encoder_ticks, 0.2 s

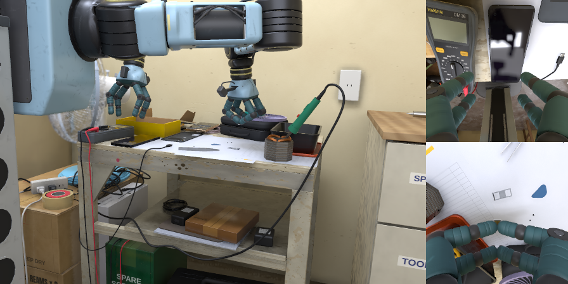R joints 106 74 -109 104 84 -81 -29, 483 -393 687, 15 -10 -98, 52 85 0, 0, tips 19 -7 109, 19 8 109, -19 6 109, -19 -6 109. L joints 94 1 -92 70 -73 97 -28, 427 -53 710, -25 4 -97, -13 -99 0, 64, tips 19 40 131, 19 -40 132, -19 -40 132, -19 40 131. Torso joints 419. Base. Camera -550 -558 841, 95 24 -19, 25 -97 3
3257,2895,809,3234,3005,1126,1723,0,19,-7,109,19,8,109,-19,6,109,-19,-6,109,3117,2061,1001,2845,1220,3147,1731,64,19,40,131,19,-40,132,-19,-40,132,-19,40,131,419,0,0,2048

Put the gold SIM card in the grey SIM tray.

3221,2898,800,3264,2993,1184,1618,0,19,-4,107,19,3,105,-19,3,106,-19,-3,106,3110,2061,997,2846,1214,3140,1728,65,19,41,131,19,-41,132,-19,-41,132,-19,41,132,419,0,0,2048
